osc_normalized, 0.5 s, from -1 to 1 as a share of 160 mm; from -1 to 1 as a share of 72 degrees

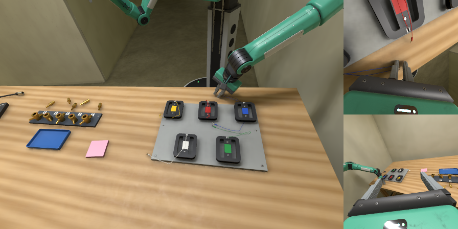R 575 -230 405, 40 91 -16, 90 -42 -15, 110. L 462 381 19, 5 -38 -93, 1 -93 38, 13. Camera 1004 724 586, -40 -55 -74, -71 70 -13

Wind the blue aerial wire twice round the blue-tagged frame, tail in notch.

[-0.002, -0.010, 0.000, 0.000, 0.000, -0.001, -1.00, -0.006, 0.062, 0.001, 0.027, 0.009, 0.001, 0.59]
